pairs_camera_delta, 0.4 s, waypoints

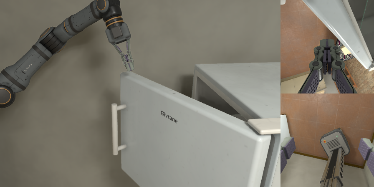R -840 229 515, 20 96 17, -98 20 0, 106. L -37 -96 926, 33 94 5, 94 -33 -7, 0. Camera 1850, 2 -93 -37

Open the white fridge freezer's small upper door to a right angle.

R: position x=+0 y=+0 z=+1 rotation rx=-0.1 ry=+0.0 rz=+0.0 | L: position x=+62 y=-14 z=+21 rotation rx=-21.3 ry=-2.1 rz=-2.6
